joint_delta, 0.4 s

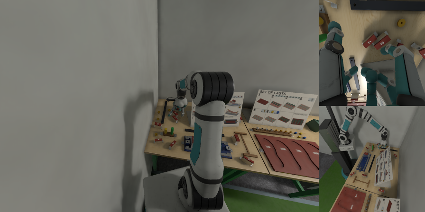R joints 13 26 100 -7 53 67, 585 -143 929, -1 -9 -100, 24 -97 9, 80, tips 0 -107 138, 45 -14 147, -9 -13 117, 13 -18 90, -45 -15 146. Torso joints 623. Base. Camera 23 167 1574, 70 -16 -69, -23 -97 0

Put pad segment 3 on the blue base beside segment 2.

R478571430488473478501t500500500i500500500m499498496r500501503l500500500 B500500500
